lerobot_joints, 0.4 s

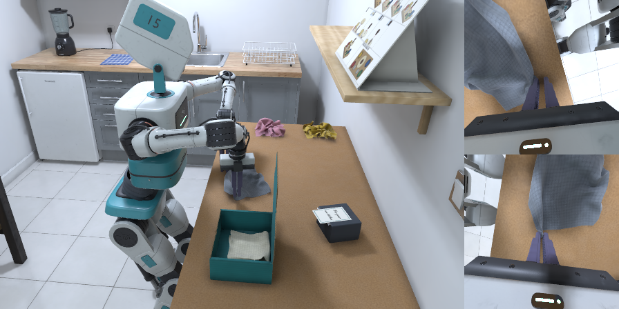R joints 108 20 -116 115 99 -65 -11, 359 -56 844, 0 0 -100, 98 17 0, 7. L joints 92 51 -108 139 78 -78 -13, 287 179 814, 0 0 -100, -98 20 0, 13. Torso joints 314. Base. Camera 458 -1298 1673, -8 88 -47, 100 10 0
{"right_j1.pos": 108.5, "right_j2.pos": 20.0, "right_j3.pos": -116.0, "right_j4.pos": 114.9, "right_j5.pos": 98.6, "right_j6.pos": -65.5, "right_j7.pos": -11.0, "right_grip.pos": 5, "left_j1.pos": 91.5, "left_j2.pos": 51.0, "left_j3.pos": -108.0, "left_j4.pos": 138.5, "left_j5.pos": 77.9, "left_j6.pos": -78.4, "left_j7.pos": -13.2, "left_grip.pos": 10, "t1.pos": 313.7, "forward.pos": 0.0, "left.pos": 0.0, "turn_left.pos": 0.0}

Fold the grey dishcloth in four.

{"right_j1.pos": 108.3, "right_j2.pos": 20.1, "right_j3.pos": -115.9, "right_j4.pos": 114.3, "right_j5.pos": 98.6, "right_j6.pos": -65.7, "right_j7.pos": -12.3, "right_grip.pos": 3, "left_j1.pos": 91.3, "left_j2.pos": 51.7, "left_j3.pos": -108.3, "left_j4.pos": 138.9, "left_j5.pos": 77.3, "left_j6.pos": -78.3, "left_j7.pos": -13.6, "left_grip.pos": 11, "t1.pos": 313.5, "forward.pos": -0.1, "left.pos": 0.0, "turn_left.pos": 0.0}
